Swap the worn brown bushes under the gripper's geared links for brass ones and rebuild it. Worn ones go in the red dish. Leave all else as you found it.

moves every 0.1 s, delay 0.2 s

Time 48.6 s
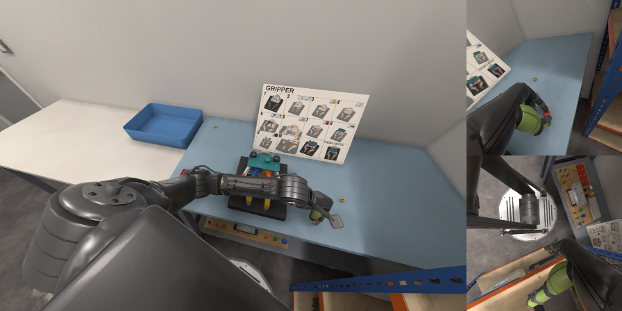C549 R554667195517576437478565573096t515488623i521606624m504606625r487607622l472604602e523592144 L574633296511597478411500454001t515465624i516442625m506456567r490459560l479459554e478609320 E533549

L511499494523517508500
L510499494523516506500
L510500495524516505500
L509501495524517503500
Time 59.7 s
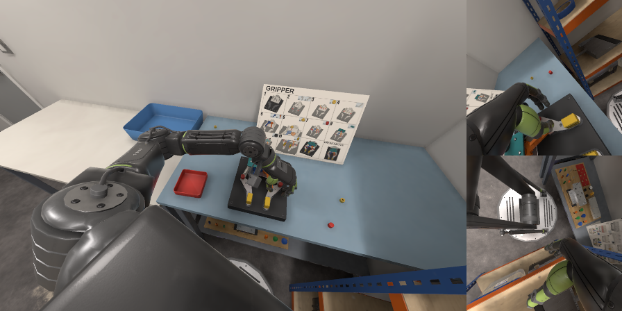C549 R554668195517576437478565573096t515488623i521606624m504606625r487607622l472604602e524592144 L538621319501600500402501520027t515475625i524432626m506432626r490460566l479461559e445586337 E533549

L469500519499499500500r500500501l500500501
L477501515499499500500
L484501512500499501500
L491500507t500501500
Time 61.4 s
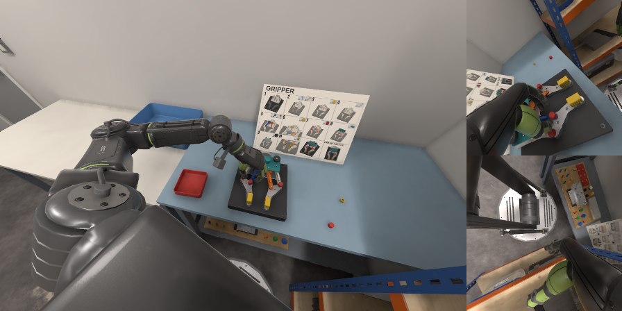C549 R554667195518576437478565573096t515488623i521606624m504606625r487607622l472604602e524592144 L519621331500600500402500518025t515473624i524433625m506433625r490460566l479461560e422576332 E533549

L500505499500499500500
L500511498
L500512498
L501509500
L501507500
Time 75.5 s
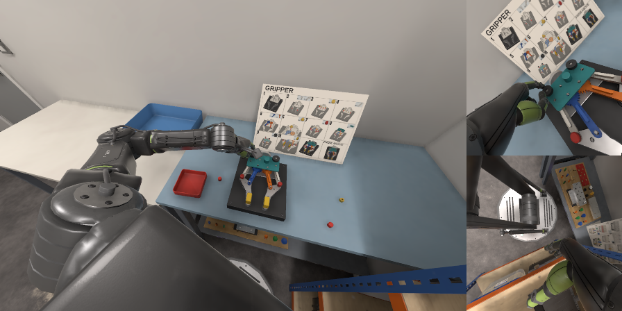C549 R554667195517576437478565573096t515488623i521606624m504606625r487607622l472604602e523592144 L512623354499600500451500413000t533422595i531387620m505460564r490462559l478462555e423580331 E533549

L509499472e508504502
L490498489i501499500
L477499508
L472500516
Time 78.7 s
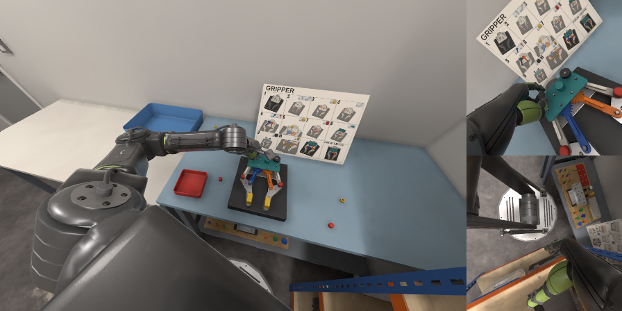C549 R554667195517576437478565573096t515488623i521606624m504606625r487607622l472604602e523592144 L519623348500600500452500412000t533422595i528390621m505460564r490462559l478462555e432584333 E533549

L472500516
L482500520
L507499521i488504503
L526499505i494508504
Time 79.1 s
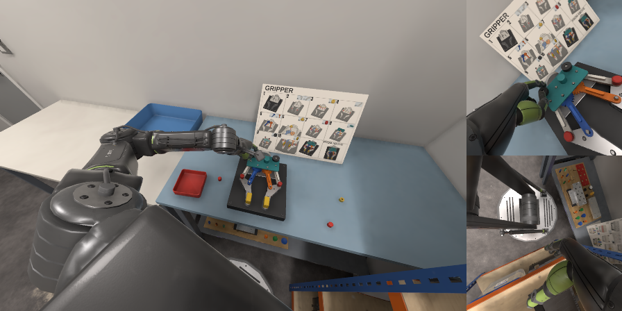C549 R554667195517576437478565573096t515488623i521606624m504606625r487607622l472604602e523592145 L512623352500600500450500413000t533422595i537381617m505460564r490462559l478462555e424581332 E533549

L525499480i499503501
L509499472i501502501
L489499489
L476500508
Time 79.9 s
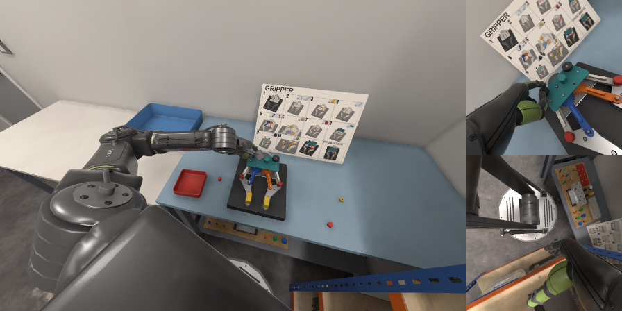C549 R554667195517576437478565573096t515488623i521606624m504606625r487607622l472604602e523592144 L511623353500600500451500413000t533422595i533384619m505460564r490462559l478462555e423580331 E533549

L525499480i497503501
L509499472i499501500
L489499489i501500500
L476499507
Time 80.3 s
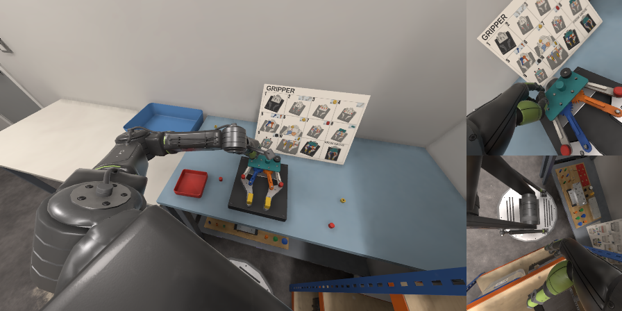C549 R554667195517576437478565573096t515488623i521606624m504606625r487607622l472604602e524592144 L520623349500600500452500412000t533422595i528391621m505460564r490462559l478462555e432584333 E533549

L472500516
L482500520i494503502
L507499520i490507504
L527499505i494506503
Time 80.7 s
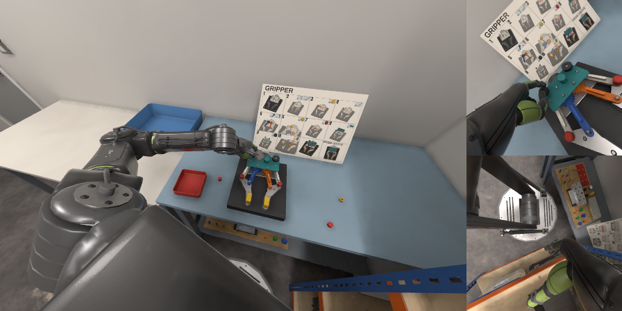C549 R554667195517576437478565573096t515488623i521606624m504606625r487607622l472604602e523592144 L511623353500600500451500413000t533422595i533384619m505460564r490462559l478462555e423580331 E533549

L525499480i498503501
L509499472i500501500e508504502
L489499489
L476499508
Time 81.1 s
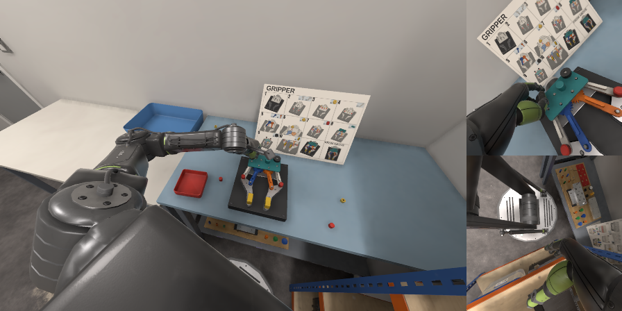C549 R554667195517576437478565573096t515488623i521606624m504606625r487607622l472604602e524592144 L520623349500600499452500412000t533422595i528391622m505460564r490462559l478462555e432585333 E533549

L472500516
L482499520i494502502
L508499520i490507504
L527499505i494506503
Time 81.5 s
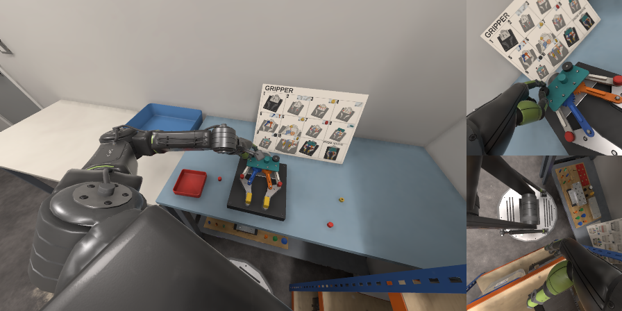C549 R554667195517576437478565573096t515488623i521606624m504606625r487607622l472604602e523592144 L511622352500600500451500413000t533422595i536381617m505460564r490462559l478462555e423581332 E533549

L525499480i498503501
L509499472i500501501
L489499489
L476499507
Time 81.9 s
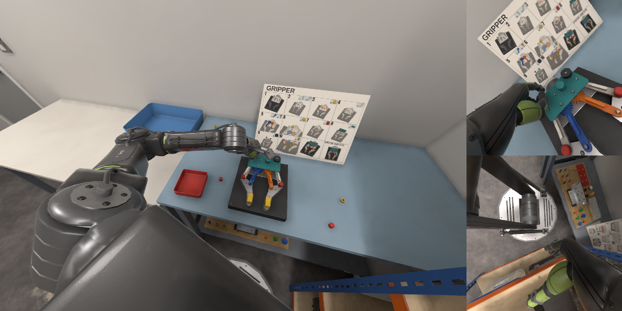C549 R554667195517576437478565573096t515488623i521606624m504606625r487607622l472604602e524592144 L520622349500600500452500412000t533422595i528390621m505460564r490462559l478462555e432584333 E533549

L472500516i499500500
L482500520i494502501
L508500520i491507504
L527499505i494506503e529510511
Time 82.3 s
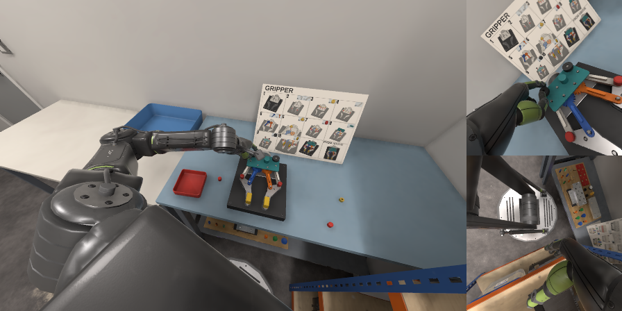C549 R554667195517576437478565573096t515488623i521606624m504606625r487607622l472604602e523592144 L511622352500600500451500413000t533422595i536382617m505460564r490462559l478462555e424581331 E533549

L525498480i497503501e526511507
L509499472i499502500e509506501
L489500489i501500500
L476500507
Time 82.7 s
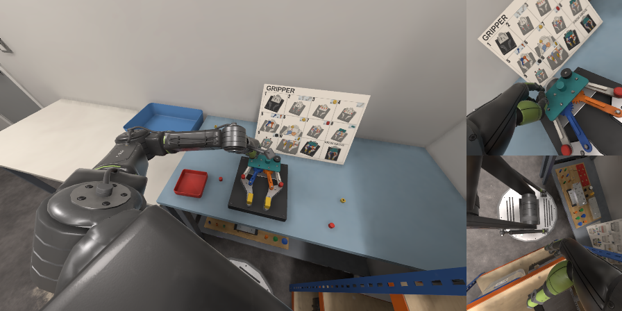C549 R554667195517576437478565573096t515488623i521606624m504606625r487607622l472604602e524592144 L520622349500600500452500412000t533422595i528391622m505460564r490462559l478462555e432584334 E533549

L472499516
L482499520i494503502
L508499520i491506504
L527500505i494506503
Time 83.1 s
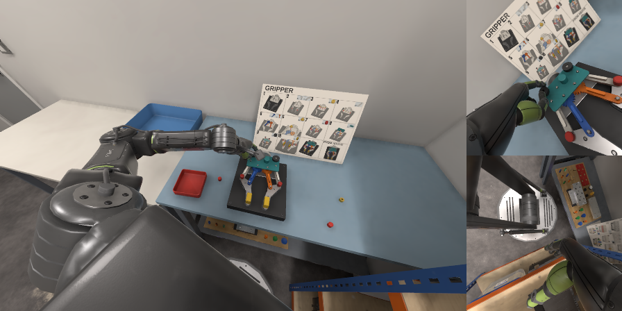C549 R554667195517576437478565573096t515488623i521606624m504606625r487607622l472604602e523592144 L511622353500600500451500413000t533422595i533384619m505460564r490462559l478462555e423580331 E533549

L525499480i497503501
L509498472i499502500
L489499489i501500500
L476500507
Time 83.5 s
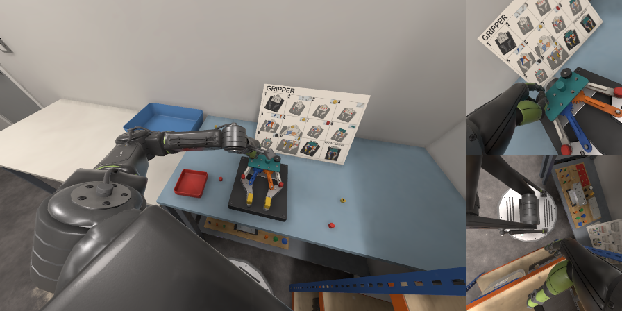C549 R554667195517576437478565573096t515488623i521606624m504606625r487607622l472604602e524592144 L520622349500600500452500412000t533422595i527391622m505460564r490462559l478462555e432584333 E533549

L471500516
L482500520
L508499520i490508504e512500506
L527499505i495508503e530509511
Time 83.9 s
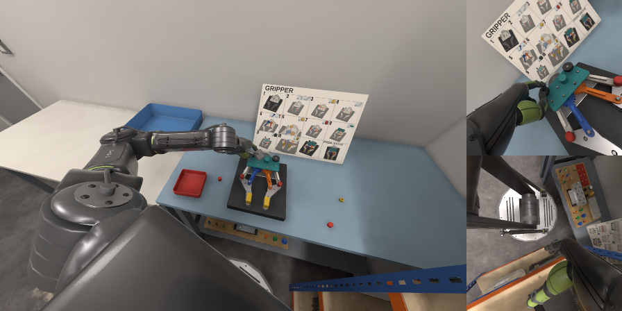C549 R554667195517576437478565573096t515488623i521606624m504606625r487607622l472604602e523592144 L511622353500600500451500413000t533422595i531385619m505460564r490462559l478462555e423580331 E533549

L525499480i499502501
L509499472i501500500
L489499489
L476500507
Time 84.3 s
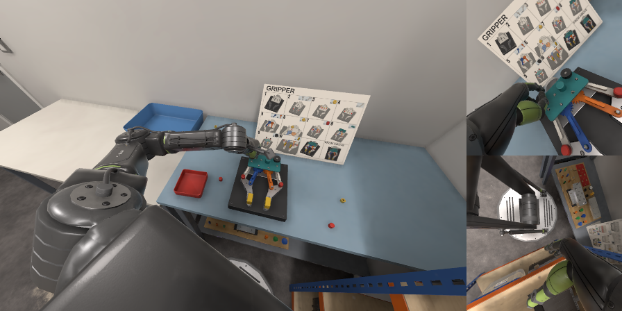C549 R554667195517576437478565573096t515488623i521606624m504606625r487607622l472604602e524592144 L520622349500600500452500412000t533422595i528391622m505460564r490462559l478462555e432584334 E533549

L472500516
L482499520i494503502
L508499520i490507504
L527500505i494506503
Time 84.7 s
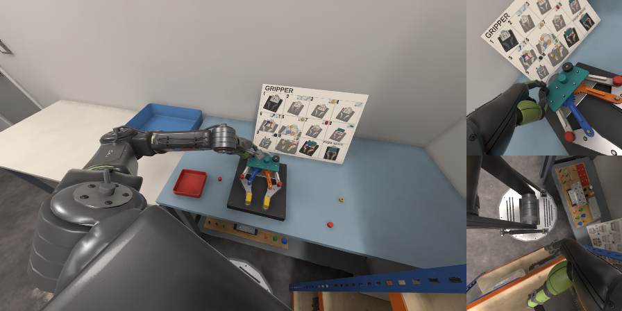C549 R554668195517576437478565573096t515488623i521606624m504606625r487607622l472604602e523592144 L511622352500600500451500413000t533422595i536382617m505460564r490462559l478462555e424581332 E533549

L524499480i498502501
L508498472
L489499489i501500500
L477500508e474485495
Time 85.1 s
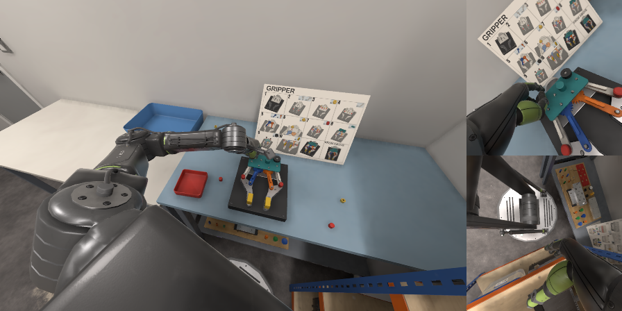C549 R554667195518576437478565573096t515488623i521606624m504606625r487607622l472604602e524592144 L520622349500600500452500412000t533422595i528390622m505460564r490462559l478462555e432584333 E533549

L472500516
L474500517i494503501
L482500509i492507504
Li496506502
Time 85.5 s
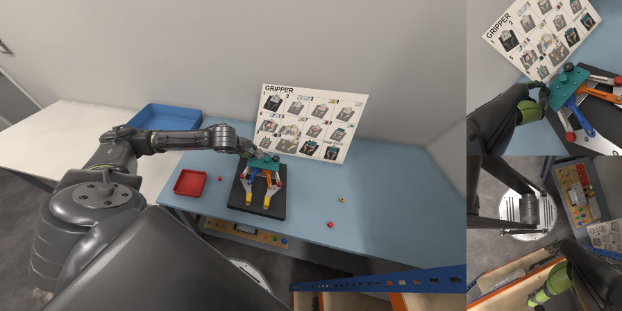C549 R554667195517576437478565573096t515488623i521606624m504606625r487607622l472604602e523592144 L511622352500600500451500413000t533422595i533382618m505460564r490462559l478462555e424580332 E533549

L501499500i498502501
Li500501500
Li501499500
hold
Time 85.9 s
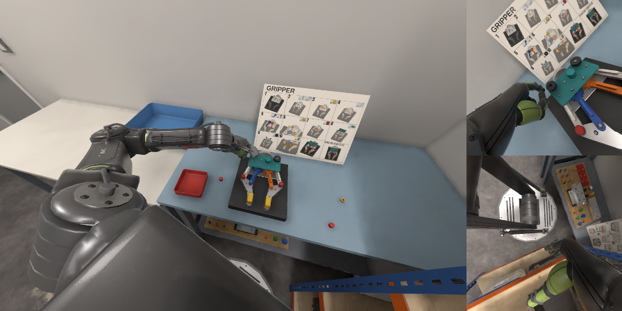C549 R554667195517576437478565573096t515488623i521606624m504606625r487607622l472604602e524592144 L509622353500600500452500412000t533422595i528391621m505460564r490462559l478462555e421578330 E533549

L501500501
hold
hold
L501492500
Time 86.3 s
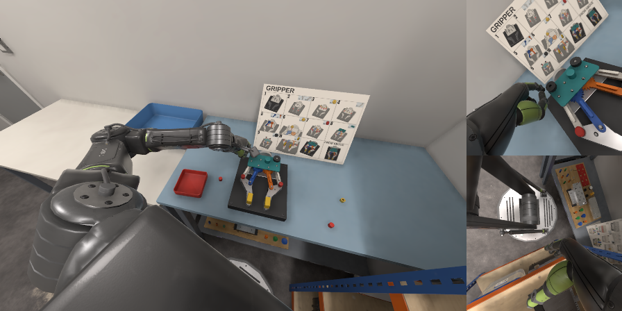C549 R554667195518576437478565573096t515488623i521606624m504606625r487607622l472604602e524592144 L509622353500600500452500412000t533422595i529390621m505460564r490462559l478462555e421578330 E533549

L504485500
L514482497
L526484494
L537489492
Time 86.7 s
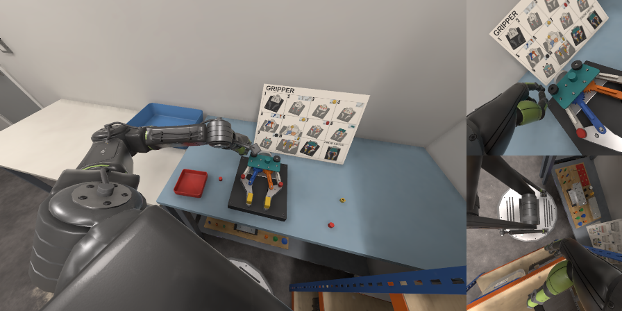C549 R554667195518576437478565573096t515488623i521606624m504606625r487607622l472604602e524592144 L510618353500600500452500412000t533422595i529390621m505460564r490462559l478462555e422578331 E533549

L543497491
L539504491
L531510492
L518513495
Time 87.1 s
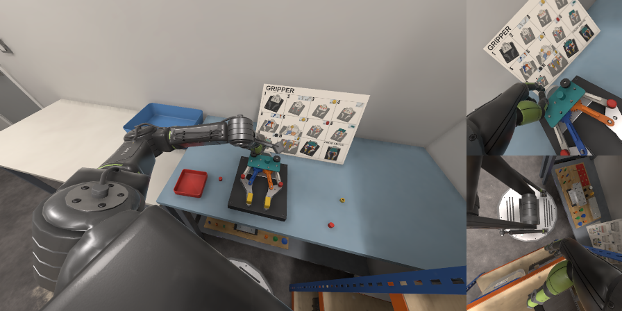C549 R554667195518576437478565573096t515488623i521606624m504606625r487607622l472604602e524592144 L526615350500600500452500412000t533422595i529390621m505460564r490462559l478462555e437583336 E533549

L507515498
L502511500
L500505500
L500501500
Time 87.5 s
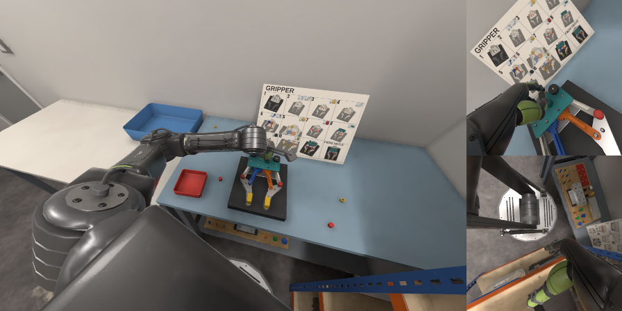C549 R554667195517576437478565573096t515488623i521606624m504606625r487607622l472604602e524592144 L532621348500600500452500412000t533422595i529390621m505460564r490462559l478462555e446588336 E533549

hold
hold
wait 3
L499499499
hold
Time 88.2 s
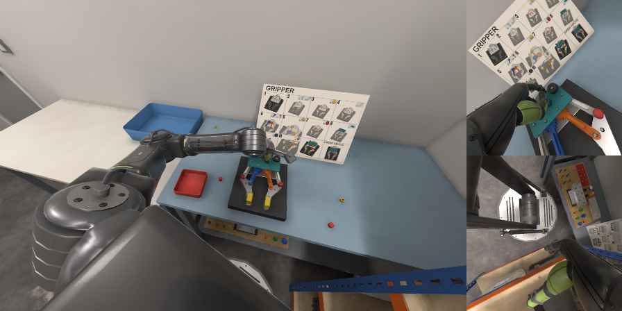C549 R554667195517576437478565573096t515488623i521606624m504606625r487607622l472604602e524592144 L532622348500600500452500412000t533422595i529390621m505460564r490462559l478462555e446588336 E533549

hold
hold
L501502501
L501504502
L501504501
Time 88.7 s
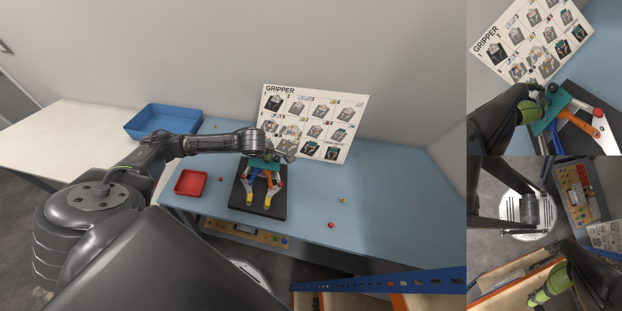C549 R554667195517576437478565573096t515488623i521606624m504606625r487607622l472604602e524592144 L532622348500600500452500412000t533422595i529390621m505460564r490462559l478462555e446588336 E533549

L504503502e502498501
L519501506
L532499506
L528500487
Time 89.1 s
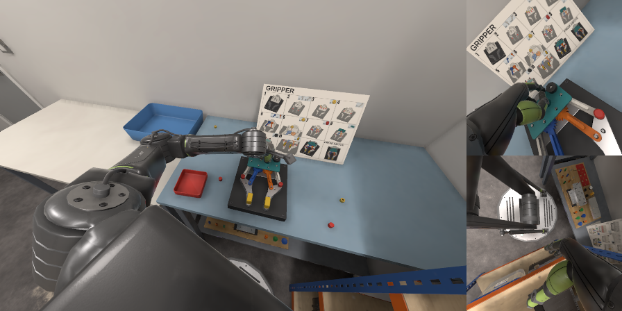C549 R554667195518576437478565573096t515488623i521606624m504606625r487607622l472604602e524592144 L534624349500600500452500412000t533422595i529390621m505460564r490462559l478462555e446589336 E533549

L515499470
L495499480
L479499502
L472499514
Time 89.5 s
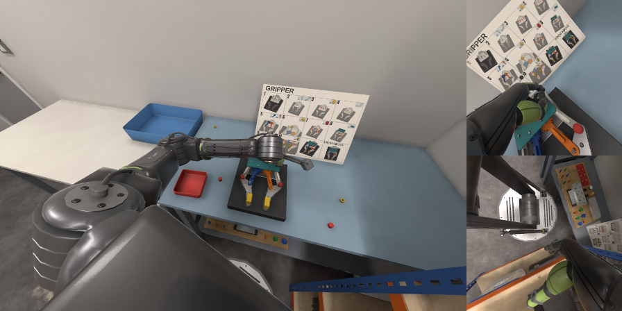C549 R554668195517576437478565573096t515488623i521606624m504606625r487607622l472604602e523592144 L543624342500600500452500412000t533422595i529390621m505460564r490462559l478462555e457591336 E533549

L474500519i497503501
L496500521i490504503e498494503
L523501512i493506503e524498505
L528499490i497503501
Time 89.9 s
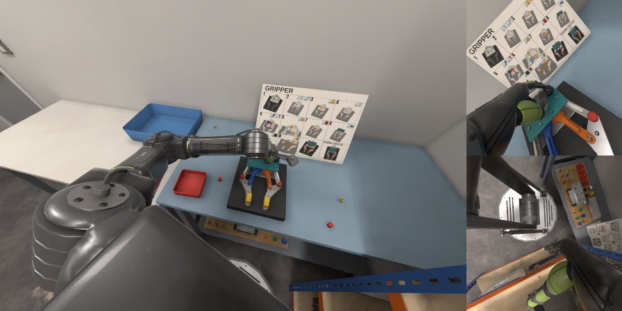C549 R554668195517576437478565573096t515488623i521606624m504606625r487607622l472604602e523592144 L534624348500600500451500413000t533422595i532386619m505460564r490462559l478462555e447590336 E533549

L516499470i500502501
L496499479
L480499501i501500500
L472499515
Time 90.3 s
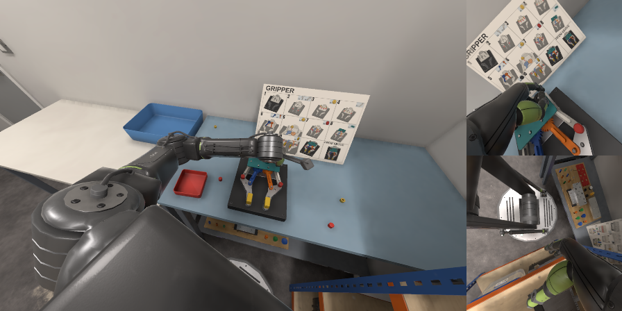C549 R554668195517576437478565573096t515488623i521606624m504606625r487607622l472604602e523592144 L541624343500600500452500412000t533422595i528390622m505460564r490462559l478462555e456591336 E533549

L474500520i497501500
L496500521i491505503
L521500513i493508504
L527498490i496503501
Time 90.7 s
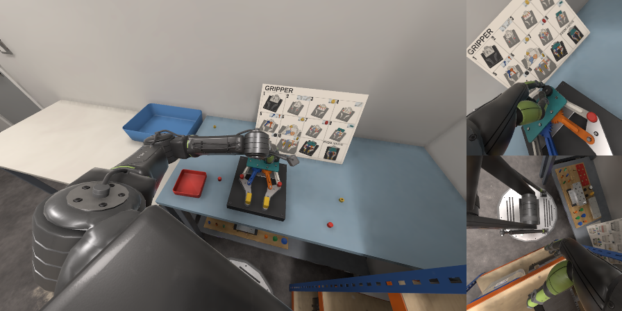C549 R554667195517576437478565573096t515488623i521606624m504606625r487607622l472604602e523592144 L534624348500600500451500413000t533422595i533385619m505460564r490462559l478462555e448589336 E533549

L515499470i499501500e519505499
L496499480
L480499502
L473500514
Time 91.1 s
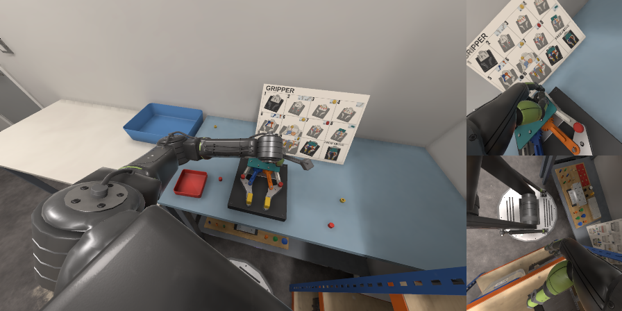C549 R554667195517576437478565573096t515488623i521606624m504606625r487607622l472604602e523592144 L542623342500600500452500412000t533422595i528391621m505460564r490462559l478462555e457591336 E533549

L474500519i497501501
L496499521i491505503
L521499512i494506503
L527498490i496503502
